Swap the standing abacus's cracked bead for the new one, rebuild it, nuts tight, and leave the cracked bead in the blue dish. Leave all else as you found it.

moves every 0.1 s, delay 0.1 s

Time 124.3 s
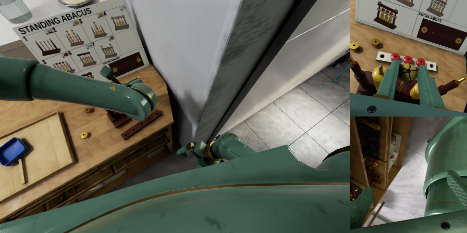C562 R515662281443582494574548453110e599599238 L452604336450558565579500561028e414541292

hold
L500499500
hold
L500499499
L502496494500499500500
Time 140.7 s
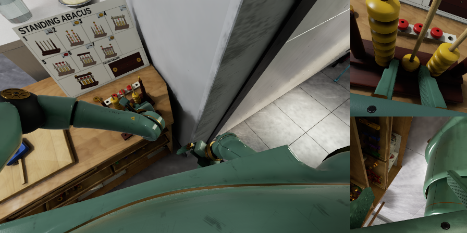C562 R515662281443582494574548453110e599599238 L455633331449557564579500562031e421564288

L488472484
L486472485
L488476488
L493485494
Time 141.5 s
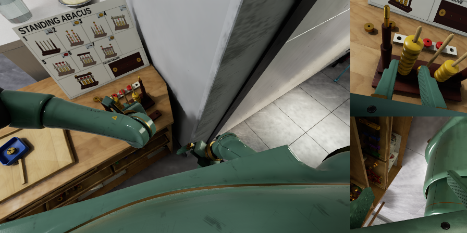C562 R515662281443582494574548453110e599599237 L450619323450558564579500562031e411557287

L497502503
L495504507500499500500
L493503509
L493501509
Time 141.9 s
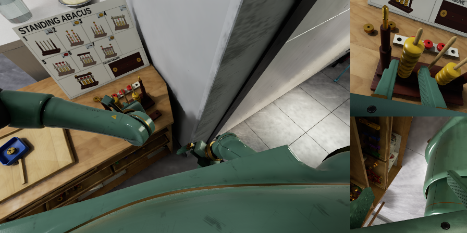C562 R515662281443582494574548453110e599599238 L448620325449557564578500562031e411557287

L493500509
L494500508
L496499505
hold
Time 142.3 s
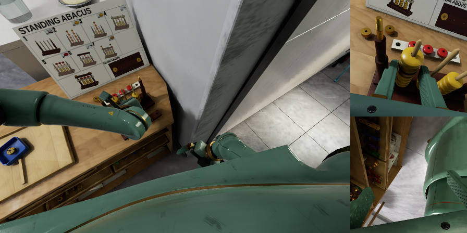C562 R515662281443582494574548453110e599599237 L445620328449557564578500563031e409556287

hold
L500500500500500500491
hold
hold
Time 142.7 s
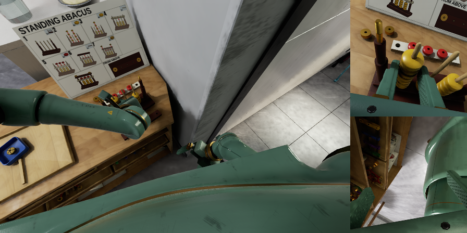C562 R515662281443582494574548453110e599599238 L445620329449557564578500563028e409555287

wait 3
L500496500
L500490500
L500484500
L500480500
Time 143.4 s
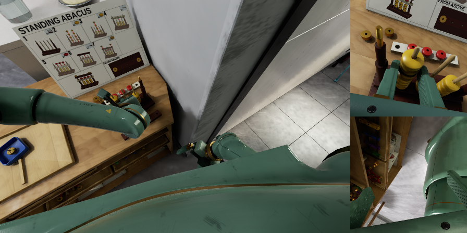C562 R515662281443582494574548453110e599599237 L445618329449558564578500562028e409554287

L500476500
L500473500
L500474500e497482503
L500477500
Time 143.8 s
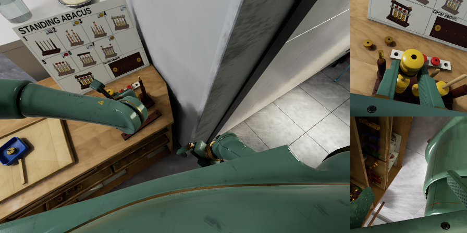C562 R515662281443582494574548453110e599599238 L445608328449558564578500562028e407549287

L500483500
L500487500
L500493500
hold
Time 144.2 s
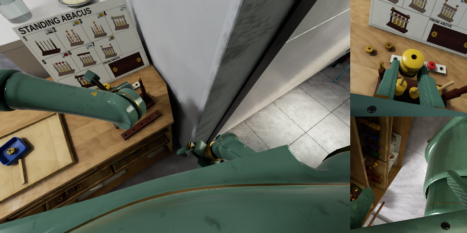C562 R515662281443582494574548453110e599599238 L445601329449558564578500562028e406544288

hold
hold
L503500502
L506500505
L510500508
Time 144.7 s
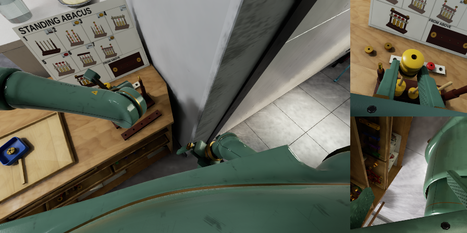C562 R515662281443582494574548453110e599599238 L446601329449557564578500563028e406543288

L513501510
L513501510
L512501509
L508503506
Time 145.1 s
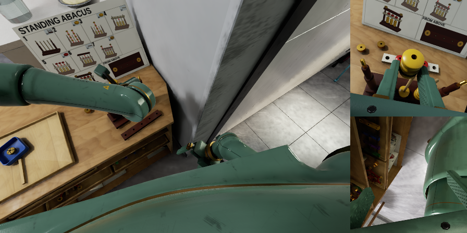C562 R515662281443582494574548453110e599599237 L451601333448557564578500563028e411544291

L505505503
L502507501
L501507500
L500505500
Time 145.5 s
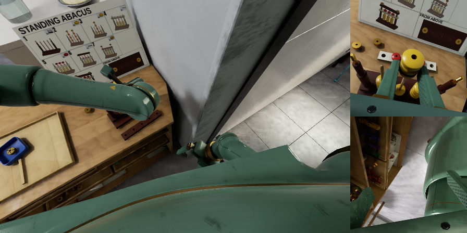C562 R515662281443582494574548453110e599599238 L453604335449558564578500563028e414546291

hold
hold
hold
L500505499
L500511499
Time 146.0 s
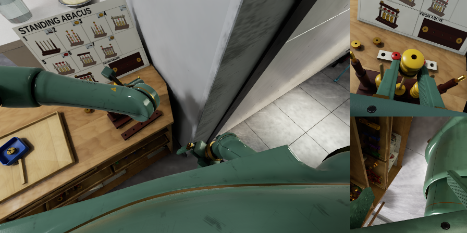C562 R515662281443582494574548453110e599599238 L453605335449558564578500563028e414547291

L500515500
L500515500
L500518499
L500521500
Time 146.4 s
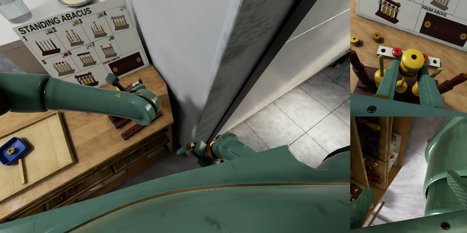C562 R515662281443582494574548453110e599599238 L453611335449557564578500563028e415551291

L500527500
L500532499
L500531499
L500526500
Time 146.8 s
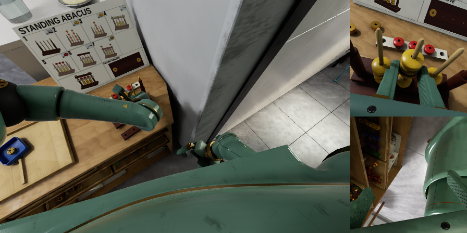C562 R515662281443582494574548453110e599599238 L453623335448557564578500563028e417557289

L500519500
L500513499
L500506500
L500502500
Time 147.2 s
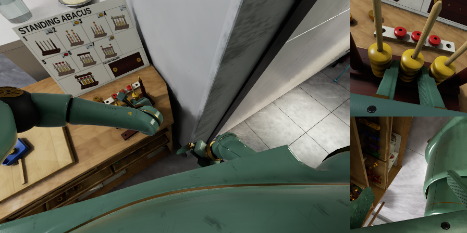C562 R515662281443582494574548453110e599599238 L453631335449557564578500562028e419562288

hold
hold
L500501499500500499514
L500501499500500499503
L500501499499500500500
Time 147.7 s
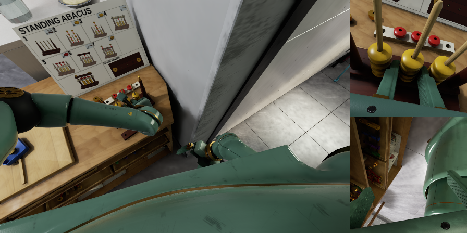C562 R515662281443582494574548453110e599599238 L453631335449557565578499562028e420562288

hold
hold
hold
L500501500
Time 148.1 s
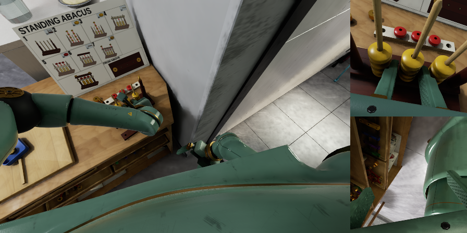C562 R515662281443582494574548453110e599599238 L453631335449557564578500562031e420562288

hold
hold
hold
L507499491
L513498483500500499519
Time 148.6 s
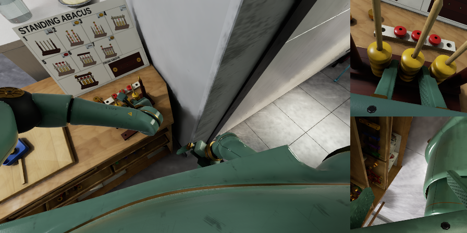C562 R515662281443582494574548453110e599599237 L453631335449557564578500562031e420562288

L513491482498500498500e503500501
L509482486496499497500
L505470490493498495500
L504459490490498492500
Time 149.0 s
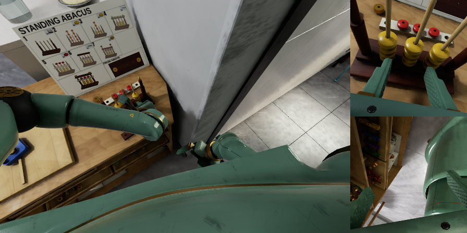C562 R515662281443582494574548453110e599599237 L458626328451562561578500563050e420562288

L503451490489498491500
L502448490488497490500
L499448493489494490500
L495453498491490491500
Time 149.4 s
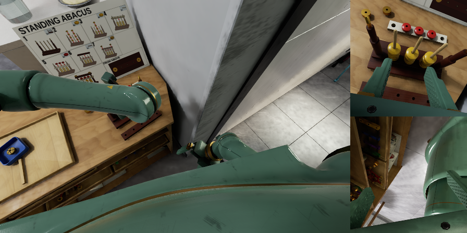C562 R515662281443582494574548453110e599599238 L459606324458577548575500566050e412549290

L489464506493483494500
L483474514496476497500
L475486524499469501500
L468495532501463503500
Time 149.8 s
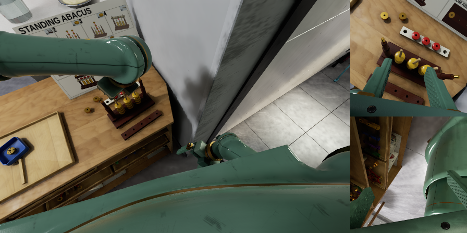C562 R515662281443582494574548453110e599599238 L453593327454583531555500583050e410534291

L464502536502460504500
L465506535501460503500
L469514529501462497500
L475523522502465489500
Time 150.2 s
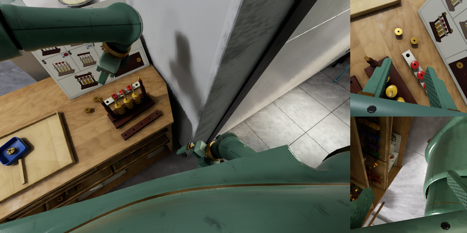C562 R515662281443582494574548453110e599599237 L439594342441581500501501600050e418530294

L480536514505468480500
L484545508509471473500
L488546504513476472500
L490542502515479475500
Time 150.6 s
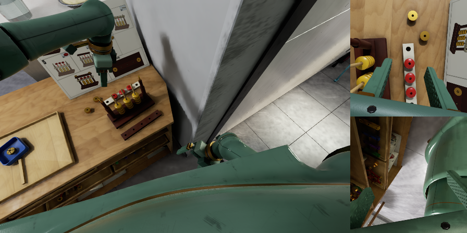C562 R515662281443582494574548453110e599599237 L432610347472595486457501590050e416541293

L493533501513484480500
L495525500511488485500
L498513500507494492500
hold
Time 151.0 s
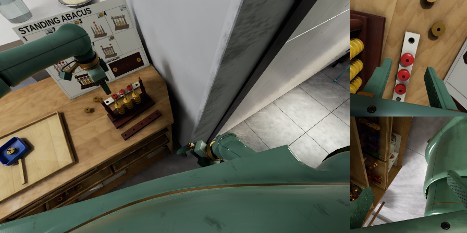C562 R515662281443582494574548453110e599599237 L429622347499600499438500579050e402550284

L501500500
hold
L500501500
L503510502
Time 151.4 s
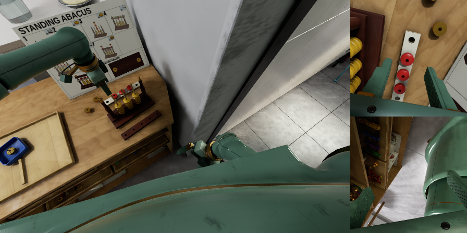C562 R515662281443582494574548453110e599599238 L429623348500600500438500579050e400552283

L507520505
L510527507
L511530508
L508526506
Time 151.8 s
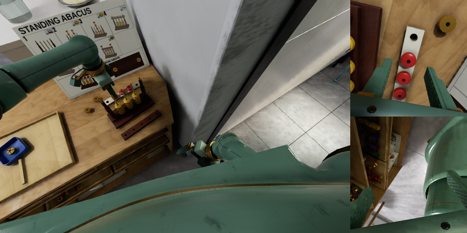C562 R515662281443582494574548453110e599599237 L432632350500600500438500579050e406556285

L504521503
L501518501
L501516500
L500510499
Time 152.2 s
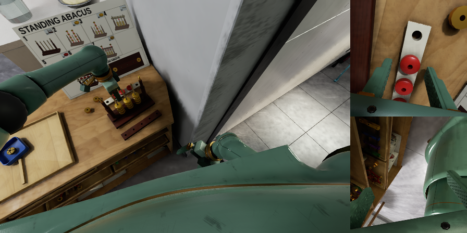C562 R515662281443582494574548453110e599599238 L434641351500600500438500579050e413561286

hold
hold
L500500500500500500460
L500500500500500500460
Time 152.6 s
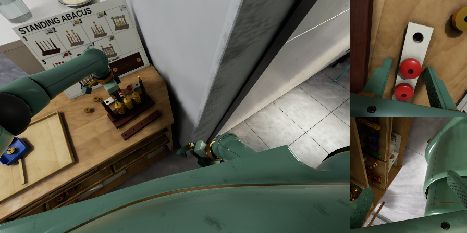C562 R515662281443582494574548453110e599599238 L434643351500600500438500579050e414562286

L501499500500500500460
L500499500500499500490
L500499500500500500490
L500499500500500500490
hold
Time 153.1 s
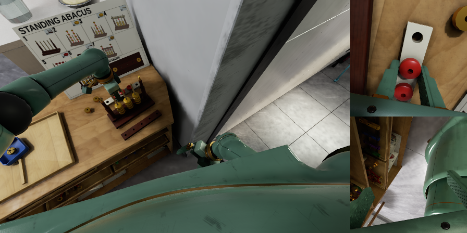C562 R515662281443582494574548453110e599599238 L434643351500600500438500578029e414563286

hold
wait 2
L500496499
L500491499
L499486499
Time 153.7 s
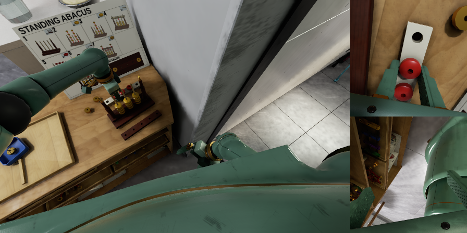C562 R515662281443582494574548453110e599599237 L434642351500600500438500578029e414562286

L499482498
L498478496
L496476494
L495475493
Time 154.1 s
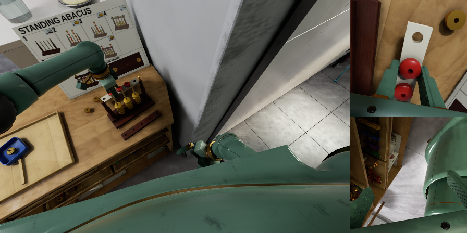C562 R515662281443582494574548453110e599599237 L433634350500600500438500578029e409559285

L495476492
L495474493
L496475492
L496475492
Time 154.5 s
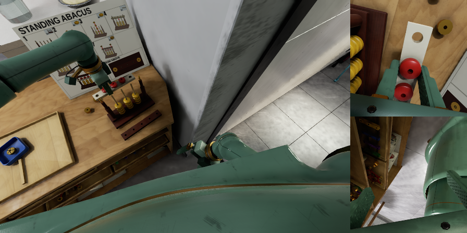C562 R515662281443582494574548453110e599599238 L431624347500600500438500578029e402554283

L497476492
L498475492
L500476491
L503476490
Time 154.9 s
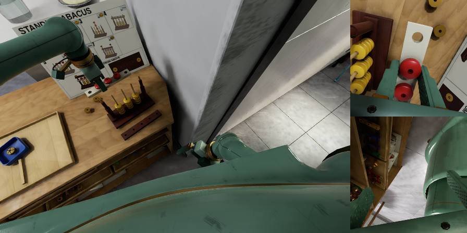C562 R515662281443582494574548453110e599599237 L430613344500600500438500578029e396548281

L506477490
L507477489
L509479489
L510481490
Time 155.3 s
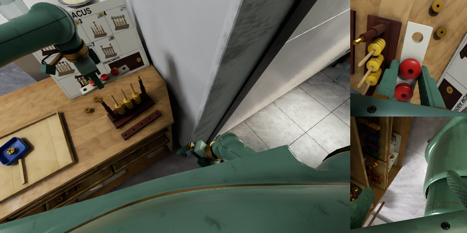C562 R515662281443582494574548453110e599599237 L432604340500600500438500578029e393543279

L510485492
L508489494
L506492495
hold
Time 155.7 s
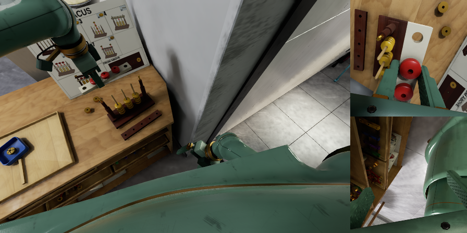C562 R515662281443582494574548453110e599599238 L436598337500600500438500578029e392539279

L501498499
hold
hold
L504500497
L508500495
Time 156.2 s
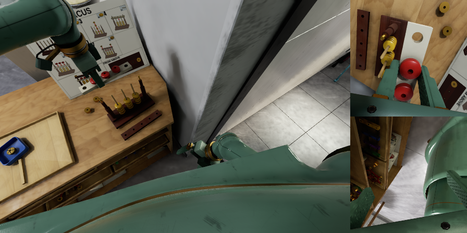C562 R515662281443582494574548453110e599599237 L436598336500600500438500578029e392538279

L512500492
L516500491
L517500490
L517500491
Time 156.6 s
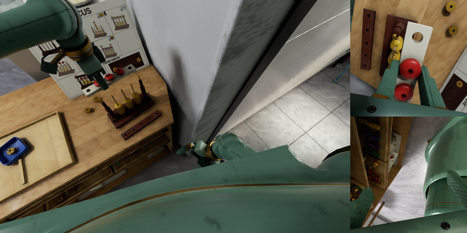C562 R515662281443582494574548453110e599599238 L441598333500600500438500578029e392538280

L514502492
L509504495
L505508497
L501511498
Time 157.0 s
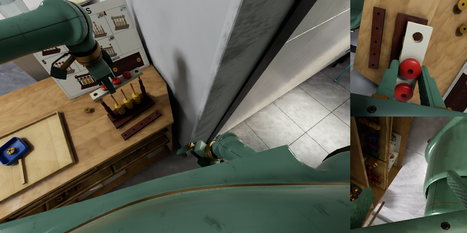C562 R515662281443582494574548453110e599599238 L447599330500600500438500578029e394538281

L500513499
L500512500
L500510500
L500509499
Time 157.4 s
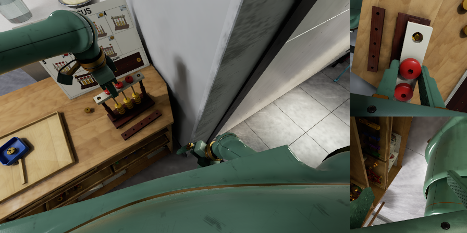C562 R515662281443582494574548453110e599599238 L447604330500600500438500578029e394542281

L500508499
L500506500
L500503500
hold
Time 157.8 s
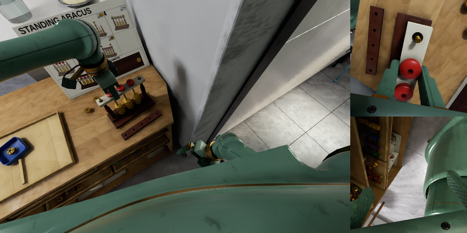C562 R515662281443582494574548453110e599599237 L447608330500600500438500578029e395544280

hold
hold
L500504500
L500509500
L500513500
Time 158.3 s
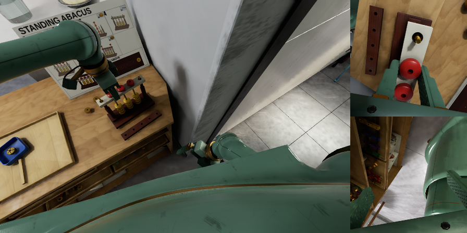C562 R515662281443582494574548453110e599599238 L447609330500600500438500579029e395544280

L500513500
L500513500
L500512500
L500510500
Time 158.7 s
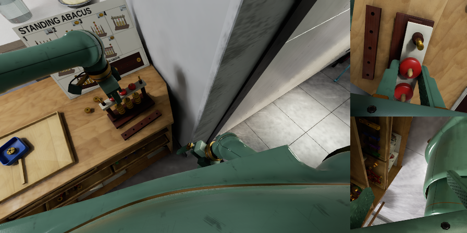C562 R515662281443582494574548453110e599599238 L447614330500600500438500578029e395548280

L500507499
L500503500
hold
L500501500
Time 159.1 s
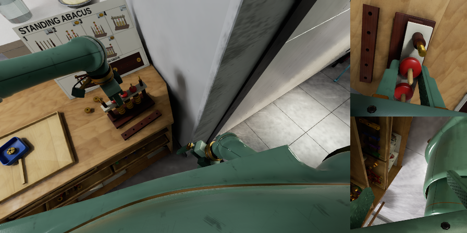C562 R515662281443582494574548453110e599599238 L447617330500600500438500578029e396550280

hold
L500501500500500500521
hold
hold
hold
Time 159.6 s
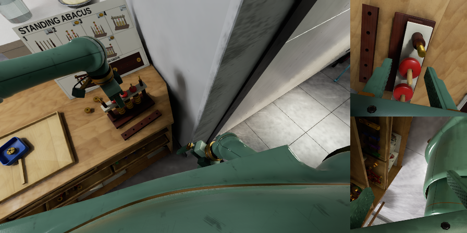C562 R515662281443582494574548453110e599599237 L447618330500600500438500578050e396550280

hold
hold
L503489502
L507477505
L511465508
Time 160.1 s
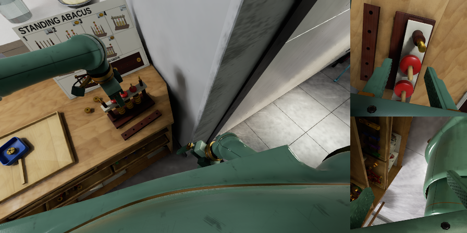C562 R515662281443582494574548453110e599599237 L448615331500600500438500578050e396549280

L512460508
L512463504
L512470497
L515478485
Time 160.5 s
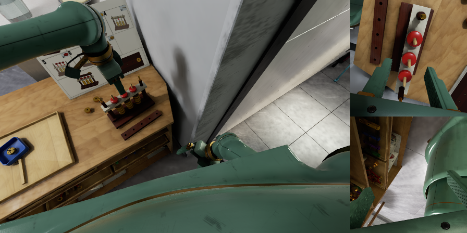C562 R515662281443582494574548453110e599599237 L453600333500600500438500578050e399540284

L518485475
L519497468
L517509466
L513523466
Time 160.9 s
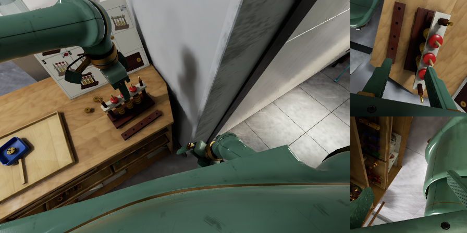C562 R515662281443582494574548453110e599599238 L460596322500600501438499578050e398535285

L508534469
L499542477
L492547484
L487549489
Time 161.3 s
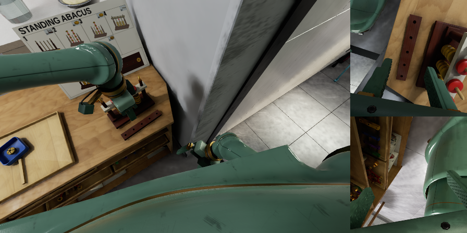C562 R515662281443582494574548453110e599599238 L462611311500600500438500578050e397542282

L486548491
L488539493
L491529494
L495515497
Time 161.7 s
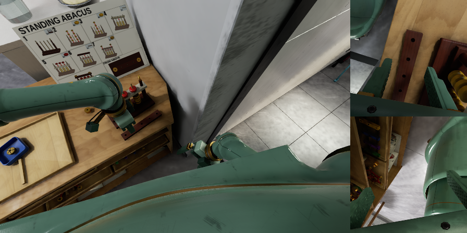C562 R515662281443582494574548453110e599599238 L457629308500600500438500578050e394555277

hold
L500500500
hold
L501501500
L505507504
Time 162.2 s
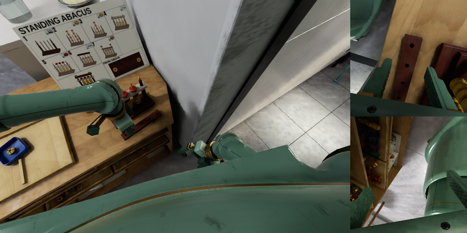C562 R515662281443582494574548453110e599599238 L456632307500600500438500578050e393557275

L510514507
L511518508
L509518507
L506517504
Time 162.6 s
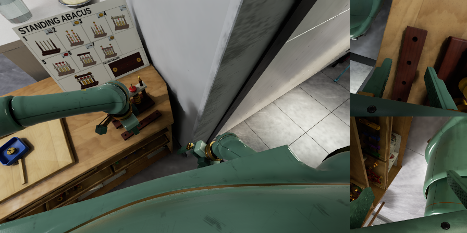C562 R515662281443582494574548453110e599599237 L459638310500600500438500578050e398561277

L503515502
L501509500
L500503500
hold
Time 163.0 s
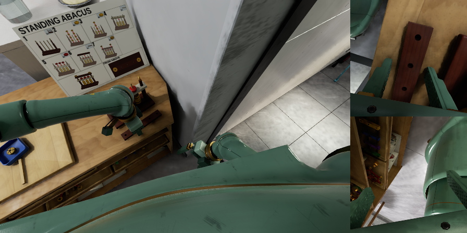C562 R515662281443582494574548453110e599599238 L461643311500600500438500578050e401564277

L500500500500500500460
L500499500500500500460
L500499500500500500460
L500499500500500500490
L500499500500500500490
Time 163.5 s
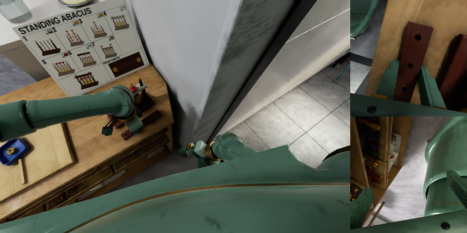C562 R515662281443582494574548453110e599599238 L461643311500600500438500578029e401564277

L500499499500500500490
hold
L500500500
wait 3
L501490500
